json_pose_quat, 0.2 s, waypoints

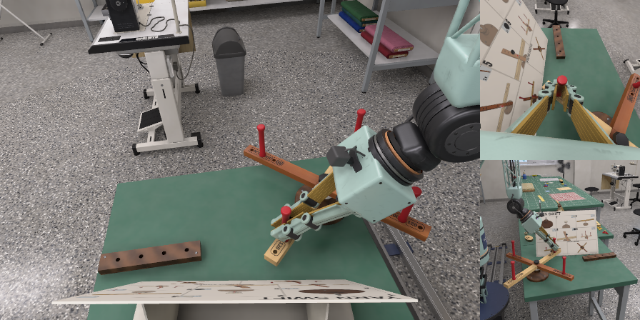R 615 -379 108, 61 -15 -78, -22 -97 1, 12. Camera 718 -30 623, -5 -73 -68, -99 12 -5
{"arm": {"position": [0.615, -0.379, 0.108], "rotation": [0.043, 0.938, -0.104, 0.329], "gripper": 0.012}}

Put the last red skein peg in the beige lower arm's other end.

{"arm": {"position": [0.614, -0.380, 0.109], "rotation": [0.039, 0.938, -0.106, 0.329], "gripper": 0.007}}
